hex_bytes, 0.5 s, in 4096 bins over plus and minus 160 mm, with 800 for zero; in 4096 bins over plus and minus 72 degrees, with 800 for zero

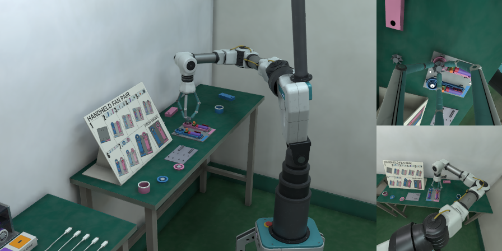R -6 1043 2211, 0 100 0, 77 0 -64, 31, tips 0 -22 199, 20 11 199, -18 10 199. Base. Camera 1097, 0 44 90, 100 0 0

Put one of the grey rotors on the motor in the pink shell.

80280081E7FD8027FAE7F800800800800800800800800800800800800
